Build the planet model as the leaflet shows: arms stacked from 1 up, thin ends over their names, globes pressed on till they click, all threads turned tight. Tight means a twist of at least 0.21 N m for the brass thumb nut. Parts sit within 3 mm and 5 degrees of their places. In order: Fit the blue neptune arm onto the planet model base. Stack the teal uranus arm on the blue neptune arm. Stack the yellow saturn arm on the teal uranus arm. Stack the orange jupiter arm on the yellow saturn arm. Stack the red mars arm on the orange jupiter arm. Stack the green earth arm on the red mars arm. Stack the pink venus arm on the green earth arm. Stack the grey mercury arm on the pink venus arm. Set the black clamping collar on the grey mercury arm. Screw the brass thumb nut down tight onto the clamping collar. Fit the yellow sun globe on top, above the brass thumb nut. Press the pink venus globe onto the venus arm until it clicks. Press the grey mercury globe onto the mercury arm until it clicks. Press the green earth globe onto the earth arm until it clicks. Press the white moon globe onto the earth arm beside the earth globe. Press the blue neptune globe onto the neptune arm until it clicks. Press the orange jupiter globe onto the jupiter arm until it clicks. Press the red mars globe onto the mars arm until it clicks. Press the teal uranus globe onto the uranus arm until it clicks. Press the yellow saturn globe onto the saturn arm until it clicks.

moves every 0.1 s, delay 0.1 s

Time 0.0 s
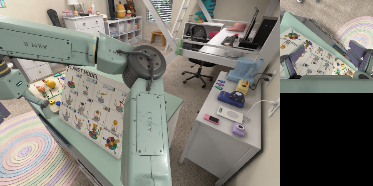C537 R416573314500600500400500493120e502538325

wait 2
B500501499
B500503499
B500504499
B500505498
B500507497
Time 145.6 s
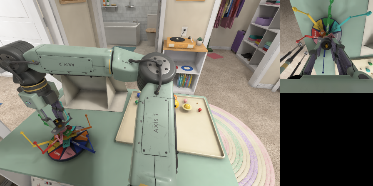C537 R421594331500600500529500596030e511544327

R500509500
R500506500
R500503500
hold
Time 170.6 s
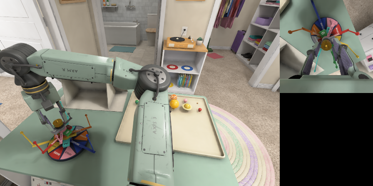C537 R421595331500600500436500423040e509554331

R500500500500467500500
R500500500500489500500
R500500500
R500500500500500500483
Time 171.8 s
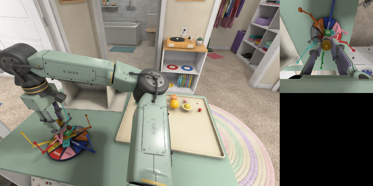C537 R421595331500600500480500402029e508558332

hold
hold
hold
R500500500500523500500
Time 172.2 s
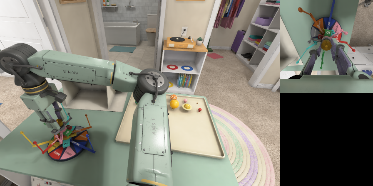C537 R421595331500600500480500402029e508558332

R500500500500546500500
R500500500500554500500e504481494
R500500500500555500500
R500500500500556500500
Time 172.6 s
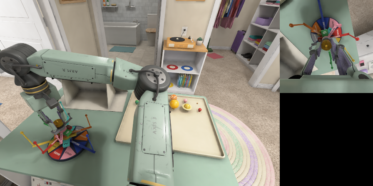C537 R421595331500600500434500425029e509553331

R500500500500556500500
R500500500500554500500
R500500500500554500500e501496498
R500500500500555500500
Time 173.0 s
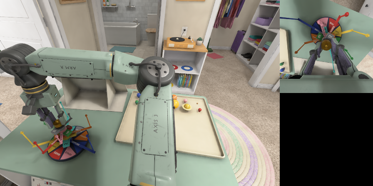C537 R421595331500600500401500487029e510546328

R500500500500555500500e500501500
R499500500500555500500e500500500
R499500500500554500500e500504502
R499501500500554500500
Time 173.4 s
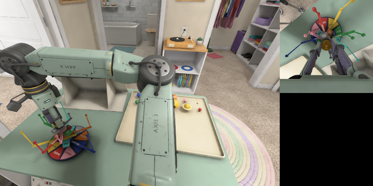C537 R421595331500600500430500572029e510545328

R499501500500556500500e500500500
R499501500500555500500e500501500
R499501500500556500500e500503501
R499501500500554500500e500501501
